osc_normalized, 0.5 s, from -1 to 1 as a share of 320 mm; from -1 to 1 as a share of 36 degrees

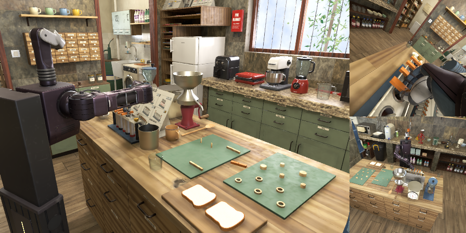R 575 52 1061, -6 3 -100, 33 95 1, 10, tips 14 27 104, 20 50 105, 5 49 105, -9 36 47, -18 35 43. Base. Camera -548 -911 1537, 83 46 -33, 48 -88 -1

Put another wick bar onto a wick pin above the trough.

[0.001, 0.000, 0.002, 0.041, 0.058, -0.006, 1.00, 0.000, 0.000, 0.000, 0.000, 0.000, 0.000, 0.000, 0.000, 0.000, 0.000, 0.000, 0.000, 0.000, 0.000, 0.000, 0.000, 0.000, 0.000]
